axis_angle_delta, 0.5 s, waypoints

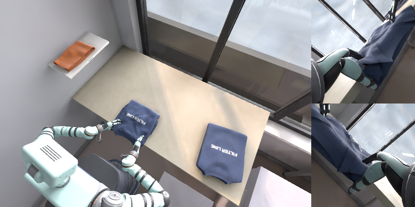R 426 -114 -4, 51 7 -86, 85 12 51, 81, tips 12 -10 103, 18 82 106, 4 89 105. L 434 118 1, 46 -22 -86, -78 36 -51, 80, tips 13 10 104, 18 -78 107, 4 -89 105. Base. Camera 276 -386 1151, 37 26 -89, 52 -85 -3

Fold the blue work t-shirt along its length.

right position: -0.4 -0.1 0.9; rotation: -0.02 -0.70 -0.71 1.0; gripper: 7.9; thumb: 0.0 0.0 0.0; index: 0.0 -0.6 0.1; middle: 0.0 0.0 0.0
left position: -0.5 0.2 0.9; rotation: -0.39 -0.68 -0.62 1.5; gripper: 7.8; thumb: 0.0 0.0 0.0; index: 0.0 0.4 0.0; middle: 0.0 0.1 0.0
base: 0.0 0.0 0.0
